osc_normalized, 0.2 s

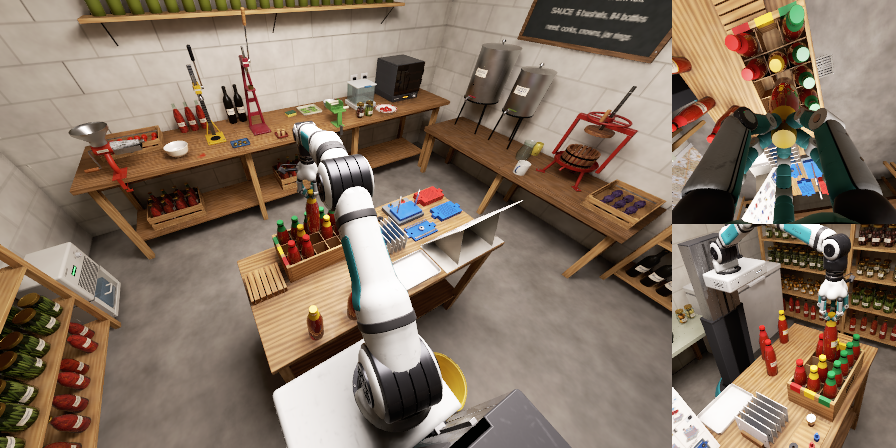R 749 -134 389, 0 0 -100, 30 -95 0, 20, tips 0 -19 146, 18 -6 146, 11 14 146, -10 14 146, -17 -6 146. Base. Camera 16 147 1010, 61 -33 -72, -47 -88 0

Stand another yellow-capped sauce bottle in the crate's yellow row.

[-0.001, -0.001, -0.096, 0.000, 0.000, 0.000, 0.93, 0.000, 0.000, 0.000, 0.000, 0.000, 0.000, 0.000, 0.000, 0.000, 0.000, 0.000, 0.000, 0.000, 0.000, 0.000, 0.000, 0.000, 0.000]
